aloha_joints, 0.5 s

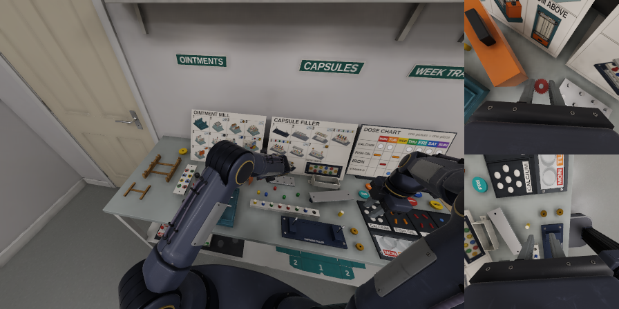R joints -15 20 -49 94 -2 62 60, 413 -420 173, 0 1 -100, -100 0 0, 31. L joints -39 67 -11 72 -47 49 94, 597 -38 52, 43 25 -87, 50 -87 0, 28. Torso joints 588. Base. Camera 55 13 706, 71 13 -69, 18 -98 0
[-0.675, 1.162, -0.189, 1.253, -0.819, 0.849, 1.637, 0.26, -0.256, 0.357, -0.856, 1.646, -0.029, 1.076, 1.041, 0.28, 0.588, 0.000, 0.000, 0.000]

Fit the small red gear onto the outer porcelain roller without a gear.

[-0.542, 0.941, 0.043, 1.273, -0.654, 1.103, 1.051, 0.00, -0.255, 0.357, -0.856, 1.645, -0.029, 1.077, 1.041, 0.28, 0.588, 0.000, 0.000, 0.000]
